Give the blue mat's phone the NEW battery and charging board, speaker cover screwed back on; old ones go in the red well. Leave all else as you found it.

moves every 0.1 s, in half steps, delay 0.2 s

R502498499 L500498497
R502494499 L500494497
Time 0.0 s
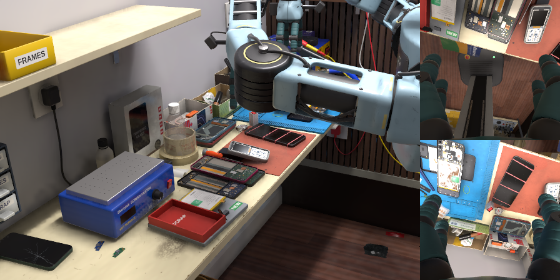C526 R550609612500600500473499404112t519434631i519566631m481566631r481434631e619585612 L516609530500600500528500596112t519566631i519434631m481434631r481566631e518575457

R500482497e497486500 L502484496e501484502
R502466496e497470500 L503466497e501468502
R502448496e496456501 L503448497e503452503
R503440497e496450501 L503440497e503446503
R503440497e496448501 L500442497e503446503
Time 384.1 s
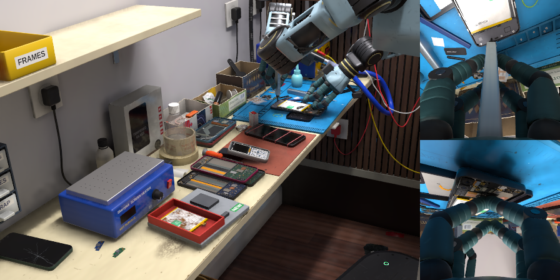C526 R569657634429570505493501400000t517491628i519501626m481505630r481495629e678608659 L544647658492599514421502439007t519513631i519490631m481497629r481507631e539598574

L507490503501548502500
L511492507500588500500
L516496504500620500500
L520498502500642500500
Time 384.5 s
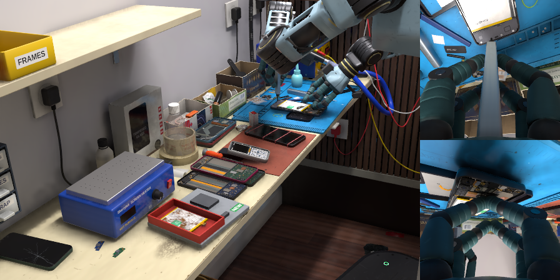C526 R569657634429570505493500400000t517491628i519501626m481505630r481495629e678608659 L544645658493599515416502446007t519513631i519490631m481497629r481507631e539598574

L522500498500650500500
L522500494500652500500
L519500489499652498500
L517498485499654498500
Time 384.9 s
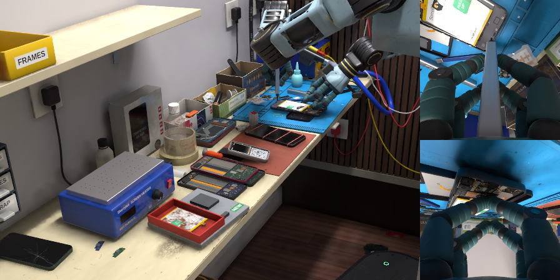C526 R569657634429570505493500400000t517491628i519501626m481505630r481495629e678608659 L548645658505599515402502521007t519513631i519490631m481497629r481507631e536595574

L512498481501654497500e501478518
L508500479502654499500e505482520
L503500477502654499500
L500500477500654500500
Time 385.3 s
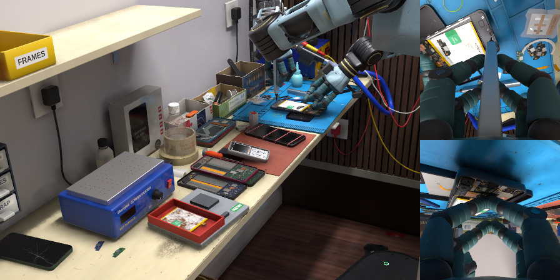C526 R569657634429570505493500400000t517491628i519501626m481505630r481495629e678608659 L551645655515599505454502589007t519513631i519490631m481497629r481507631e534590576

L495500480500652500500
L490500480500652500500
L486500481500654500500
L479498485500654500500
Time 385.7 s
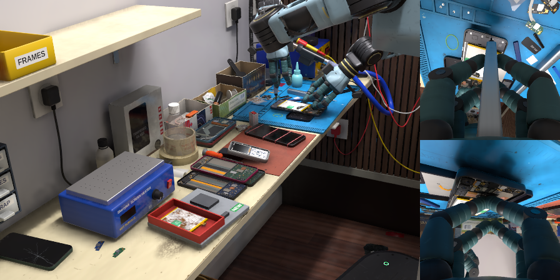C526 R569657634429570505493500400000t517491628i519501626m481505630r481495629e678608659 L551645651514599492539502592007t519513631i519490631m481497629r481507631e536587580

L477500488500654500500
L475500494500652500500
L477500497500652500500
L476500503500652500500
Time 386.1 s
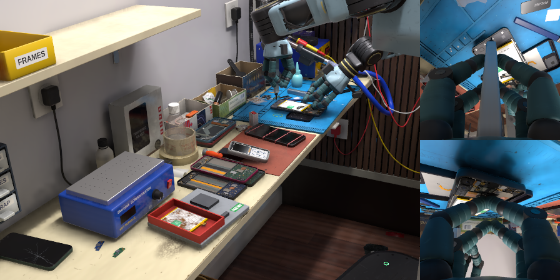C526 R569657634429570505493500400000t517491628i519501626m481505630r481495629e678608659 L547645649503599484596502528007t519513631i519490631m481497629r481507631e536582583

L477500509500654500500e488488496
L481500514500654500500
L484500517498654501500
L488500519500652500500
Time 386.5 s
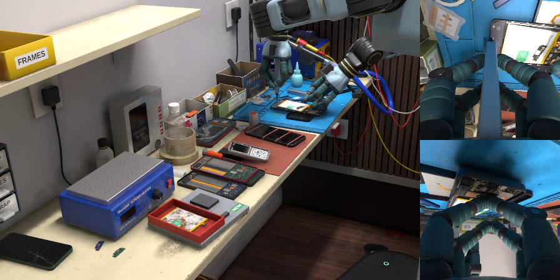C526 R569657634429570505493500400000t517491628i519501626m481505630r481495629e678608659 L543645650490599488583502444007t519513631i519490631m481497629r481507631e534579583

L492502521500644500500
L496504516500604500500
L498508508500558500500
L499512503
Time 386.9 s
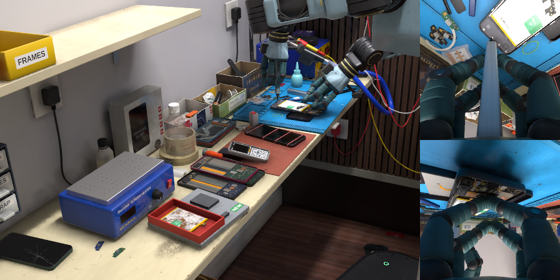C526 R569657634429570505493500400000t517491628i519501626m481505630r481495629e678608659 L541645654484599500512502401007t519513631i519490631m481497629r481507631e531577581

L498516501
hold
hold
hold
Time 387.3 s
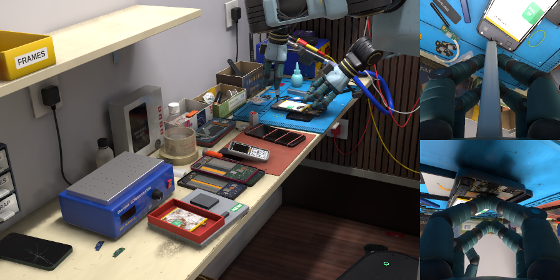C526 R569657634429570505493501400000t517491628i519501626m481505630r481495629e678608659 L541647655484599503496502400007t519513631i519490631m481497629r481507631e531576581

L499510494500476500500t499485493i501525486
L500510488500448500500i501525486
L500510481500410500500i501525486
L505512478500380500500i501525487
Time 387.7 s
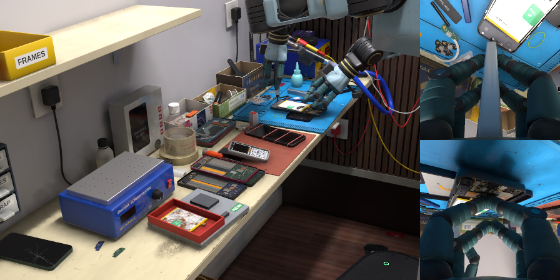C526 R569657634429570505493501400000t517491628i519501626m481505630r481495629e678608659 L541647654484599502502503400007t519513630i519490631m481497629r481507631e531577581

L510510478498362501500i501525487
L515510479498354501500i501525487e522526510
L517510482497352499500i501525486
L521510485497350499500
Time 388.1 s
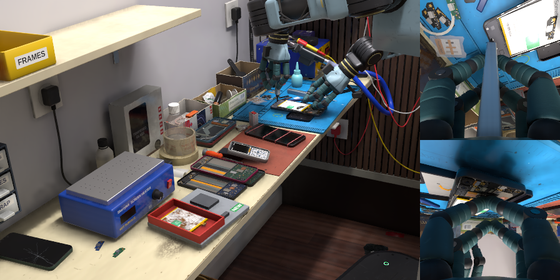C526 R569657634429570505493501400000t517491628i519501626m481505630r481495629e678608659 L542647651487599493562503422007t518513630i519490631m481497629r481507631e532578581

L523510491497350499500
L524510497497350499500
L524510502497350499500
L525510506497350499500
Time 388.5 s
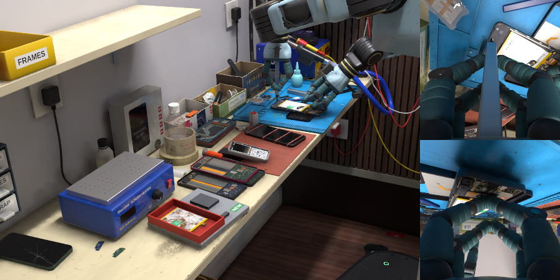C526 R569657634429570505493501400000t517491628i519501626m481505630r481495629e678608660 L545647648497599486600502495007t518513630i519490631m481497629r481507631e535582582

L521510511497350499500
L517510513499350498500e503530486
L513510518499352498500
L508510521499352498500
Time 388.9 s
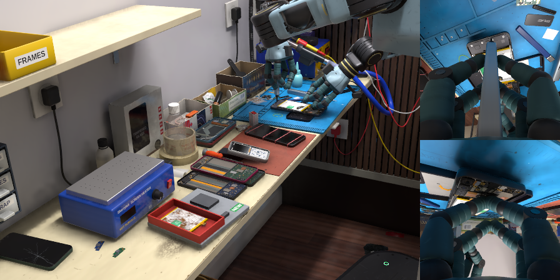C526 R569657634429570506493501400000t517491628i519501626m481505630r481495629e678608660 L550647649509599488570502571007t518512630i519490631m481497629r481507631e536584582

L503510524498350497500
L497510525498350497500
L493510523501350497500
L486510520501350497500
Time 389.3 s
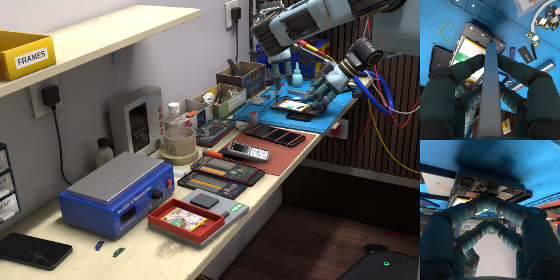C526 R569657634428570505493501400000t517491628i519501626m481505630r481495629e678608659 L552647653515599499493502600007t518512630i519490631m481497629r481507631e536588579

L483510518501350497500e504532479
L479510515501350497500e510532485
L477510512501350497500e513532487
L476510507500350500500
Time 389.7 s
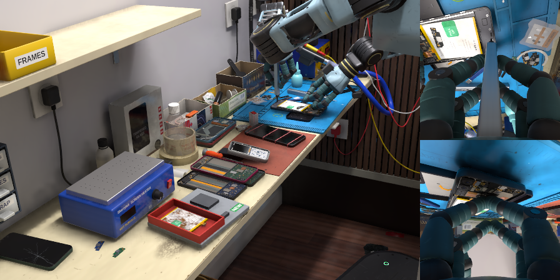C526 R569657634429570505493501400000t517492628i519500626m481504629r481496629e678608659 L550647657511599511421502561007t518512630i519490631m481498628r481506631e535592576

L475510501500350500500
L476510496500354500500
L479510492502374499500
L483510492502400499500
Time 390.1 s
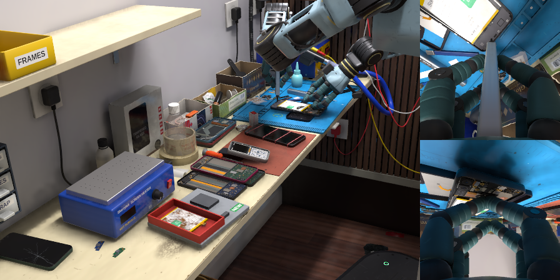C526 R569657634429570505493501400000t517492628i519501626m481506630r481495629e678608659 L546647659499599515402502481007t518513630i519490631m481498629r481507631e538596574

L490502495502438499500
L496496498500472500500
L501492502501512502500
L508490505501548502500
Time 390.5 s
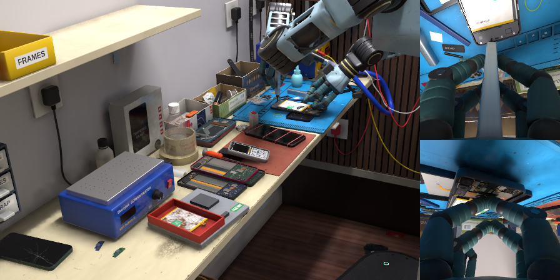C526 R569657634429570505493500400000t517492628i519501626m481506630r481495629e678608659 L543646658492599513425503434007t518513630i519490631m481498629r481507631e540598574

L511492507500590500500
L518496506500622500500
L520500502500642500500
L524500497500650500500
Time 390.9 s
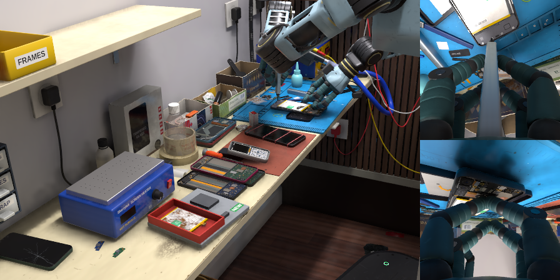C526 R569657634429570505493500400000t517492628i519501626m481506630r481495629e678608659 L545645659496599515408502460007t518513630i519490631m481498629r481507631e539597574

L522500494500652500500e491480508
L522500489500652500500e496480512
L518500484500654500500e499480517
L516498481500654500500
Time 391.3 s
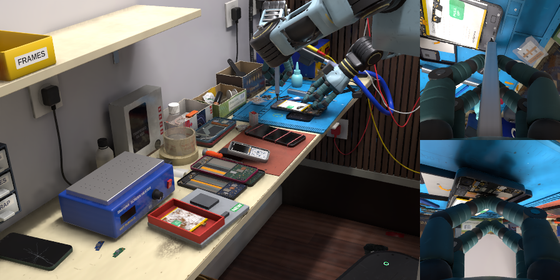C526 R569657634429570505493500400000t517492628i519501626m481506630r481495629e678608659 L549645658508599513409502542007t518513630i519490631m481498629r481507631e535594574

L510498478500654500500
L504500476499652498500
L499500475499652498500
L494500475500654500500
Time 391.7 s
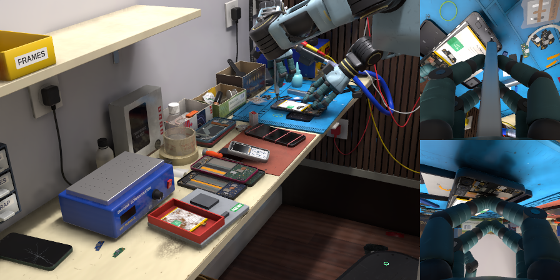C526 R569657634429570505493500400000t517492628i519501626m481506630r481495629e678608659 L552645654515599502475502597007t518513630i519490631m481498629r481507631e535590577

L489500478500654500500
L484500482500654500500
L479500485500652500500
L476500487500652500500t501485494i499525486
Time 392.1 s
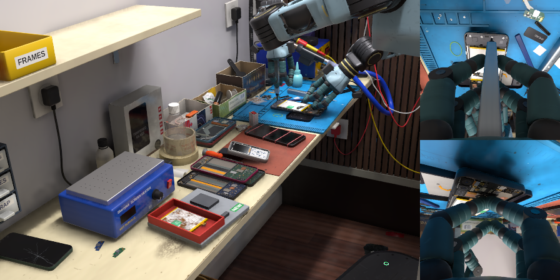C526 R569657634429570505493500400000t517492628i519501626m481506630r481495629e678608659 L551645650511599489559502581007t518513630i519490631m481498629r481507631e536585581

L474500492500654500500i499525486e496486505
L473500498500654500500i499525486
L474502504498654501500i499525486
L475500508498652501500i499525486
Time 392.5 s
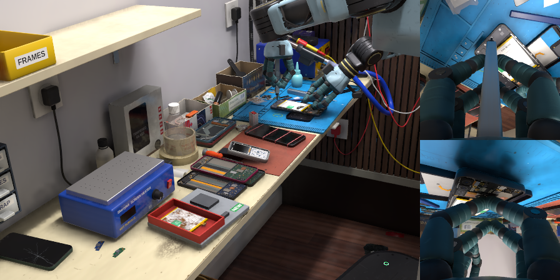C526 R569657634429570505493500400000t517492628i519501626m481506630r481495629e678608659 L546645648499599485600502506007t519513631i519490631m481498629r481507631e535582582

L478500514500652500500i499525486
L483500515500652500500i499525486
L489500521500652500500i499525486
L492502521500644500500i499525486
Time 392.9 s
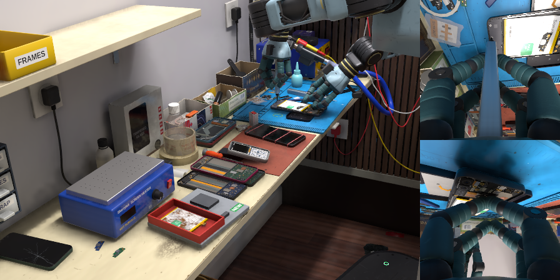C526 R569657634429570505493500400000t517492628i519501626m481506630r481495629e678608659 L542645650487599491569502427007t519513631i519490631m481498629r481507631e533579582

L497504518498604501500i499525486
L499506510498558501500i499525486
L499512503
L500514500
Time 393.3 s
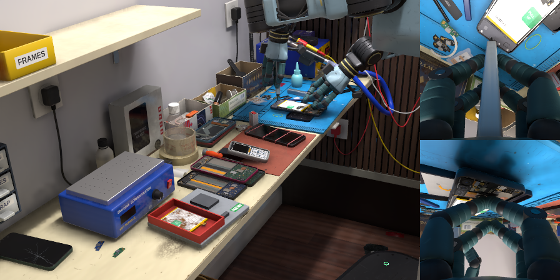C526 R569657634429570505493500400000t517492628i519501626m481506630r481495629e678608659 L541646654484599502501502400007t519513631i519490631m481498629r481507631e530576580

hold
L499510498
hold
hold
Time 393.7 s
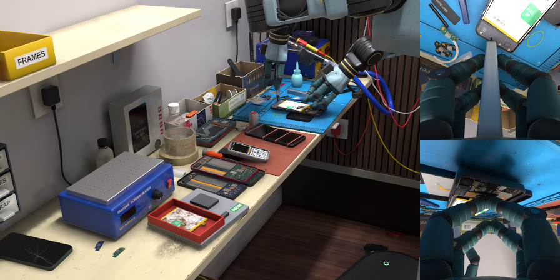C526 R569657634429570505493501400000t517491628i519501626m481506630r481495629e678608659 L541646654484599503496502400007t519513631i519490631m481498629r481507631e531576581

L497500499
L497494499
L496492500
hold
L498498501
L498506501
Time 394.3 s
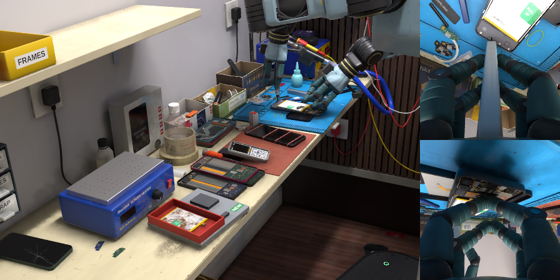C526 R569657634429570505493500400000t517492628i519501626m481506630r481495629e678608659 L541646654484599503496502400007t519513631i519490631m481498629r481507631e530576580

L500512500
L499516498
hold
L499512498
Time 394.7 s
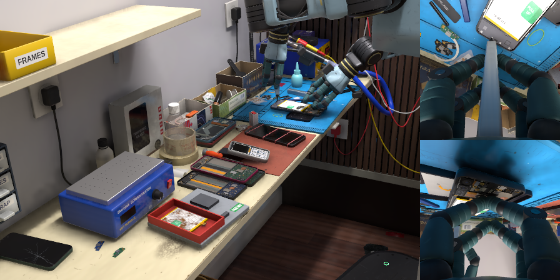C526 R569657634429570505493500400000t517492628i519501626m481506630r481495629e678608660 L541646655484599502496502400007t519513631i519490631m481498629r481507631e531576581

hold
hold
L500510496498478501500
L501510490498450501500e512516504
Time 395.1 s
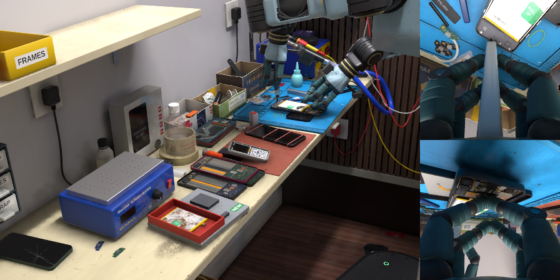C526 R569657634429570505493501400000t517491628i519501626m481506630r481495629e678608659 L541647654484599503496502400007t519513631i519490631m481498629r481507631e531576581

L503510486498412501500
L507510481501382502500
L511510479501362502500
L514508480498354501500
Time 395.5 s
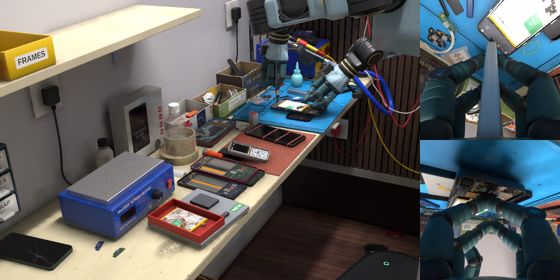C526 R569657634429570505493501400000t517492628i519500626m481505630r481496629e678608659 L541647653484599497527502404007t519513631i519490631m481498628r481507631e532578581

L518508484498352501500
L521508488498352501500
L521508492498352501500
L521510496500352500500
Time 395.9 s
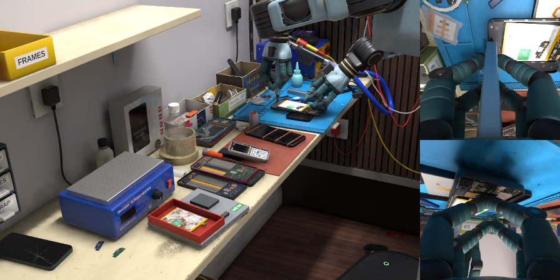C526 R569657634429570505493501400000t517492628i519501626m481506630r481496629e678608659 L544647649491599486589502454007t519513631i519490631m481498628r481508631e535580583

L523510503500350500500
L520510506499350498500e505528490
L519510512497350499500e506530487
L516510514497352499500
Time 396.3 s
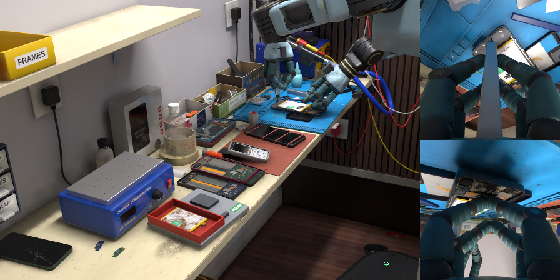C526 R569657634429570505493500400000t517491628i519501626m481506630r481496629e678608659 L548647648504599485593502536007t519513631i519490631m481498628r481508631e536582583

L510510517499352498500
L504510521499352498500
L499510522499350498500
L495510522499350498500
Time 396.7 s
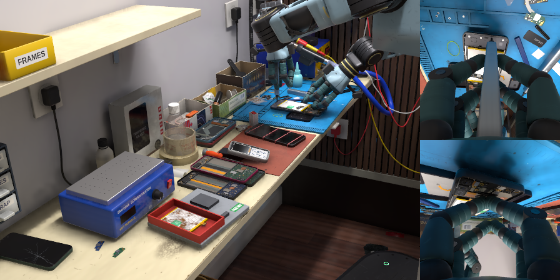C526 R569657634429570505493500400000t517491628i519501626m481506630r481496629e678608659 L551647651514599493535501594007t519513631i519490631m481498628r481508631e536587580

L490510522499350498500
L485510521499350498500e502530476
L483510518501352497500e505532478
L478510514501352497500e509534480
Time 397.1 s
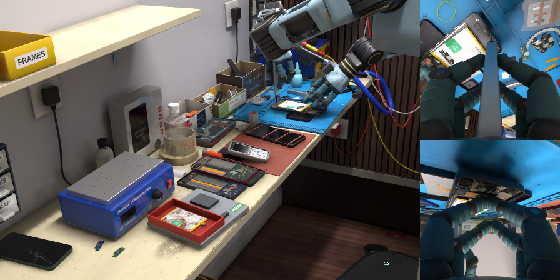C526 R569657634429570505493500400000t517491628i519501626m481506630r481496629e678608659 L551647655515599507453501588007t519513631i519490631m481498628r481508631e535590577

L477510509502352499500
L475510506500350500500
L475510501500350500500
L476510496502354499500
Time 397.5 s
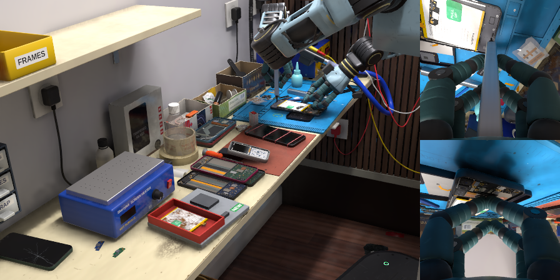C526 R569657634429570505493500400000t517491628i519501626m481506630r481496629e678608659 L548647658505599516403502524007t519513631i519490631m481498628r481508631e536595574

L480510494502374499500
L484508493501402502500
L490502495501438502500
L493496497501472502500
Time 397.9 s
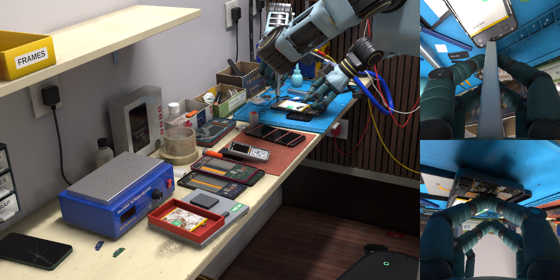C526 R569657634429570505493500400000t517491628i519501626m481506630r481496629e678608659 L544647658493599515415502448007t519513631i519490631m481498628r481508631e539598573

L498492501500512500500
L503490505500548500500
L511492507500590500500
L517498508500622500500
